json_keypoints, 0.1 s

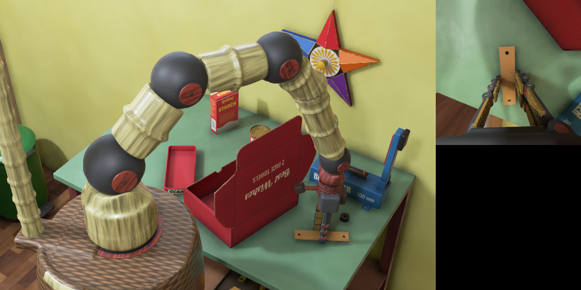R 413 -437 23, -1 2 -100, 98 18 -1, 34. Base. Camera -898 -463 1425, 74 19 -64, 24 -97 -1
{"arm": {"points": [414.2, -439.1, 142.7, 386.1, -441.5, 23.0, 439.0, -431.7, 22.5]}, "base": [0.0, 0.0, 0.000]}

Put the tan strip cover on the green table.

{"arm": {"points": [412.2, -437.2, 140.0, 377.5, -441.7, 20.1, 445.7, -429.4, 19.9]}, "base": [-0.1, -0.1, 0.000]}
